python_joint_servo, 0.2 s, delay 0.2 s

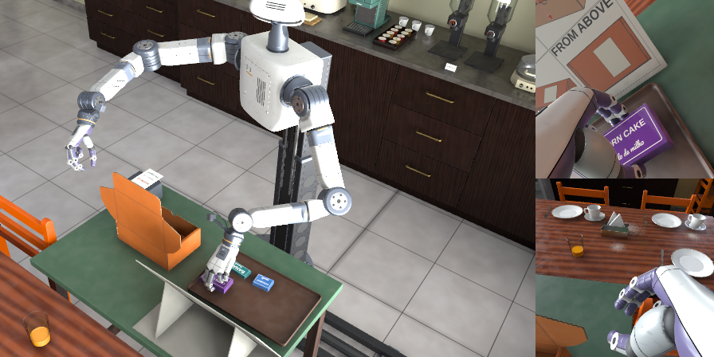R joints 82 34 -90 65 100 -37 26, 731 -119 263, -7 53 -85, 99 14 0, 26, tips 15 26 125, 24 67 125, 6 67 125, -10 40 66, -21 39 60. L joints 4 42 -20 100 13 -63 51, 512 374 33, 0 1 -100, -92 -39 0, 51, tips 15 -13 124, 23 -79 125, 6 -79 125, -10 -40 60, -21 -40 54. Torso joints 805. Base. Camera 1167 1436 1445, -48 -62 -62, -82 57 7
right.servo_j([1.425, 0.585, -1.575, 1.126, 1.753, -0.638, 0.456])
right.gripper.move(0.026)
right.move_thumb(0.015, 0.026, 0.125)
right.move_index(0.024, 0.067, 0.125)
right.move_middle(0.006, 0.067, 0.125)
right.move_ring(-0.010, 0.040, 0.066)
right.move_little(-0.021, 0.039, 0.060)
left.servo_j([0.073, 0.736, -0.341, 1.745, 0.220, -1.105, 0.896])
left.gripper.move(0.051)
left.move_thumb(0.015, -0.013, 0.124)
left.move_index(0.023, -0.079, 0.125)
left.move_middle(0.006, -0.079, 0.125)
left.move_ring(-0.010, -0.040, 0.060)
left.move_little(-0.021, -0.040, 0.054)
torso.move(0.805)
base.move(0.000, 0.000, 0.000)

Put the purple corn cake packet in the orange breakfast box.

right.move_index(0.024, 0.067, 0.126)
right.move_little(-0.021, 0.040, 0.060)
left.servo_j([0.112, 0.754, -0.328, 1.984, 0.248, -1.362, 0.920])
left.gripper.move(0.036)
left.move_thumb(0.016, -0.028, 0.123)
left.move_index(0.023, -0.072, 0.124)
left.move_middle(0.006, -0.070, 0.123)
left.move_ring(-0.010, -0.041, 0.057)
left.move_little(-0.021, -0.041, 0.052)
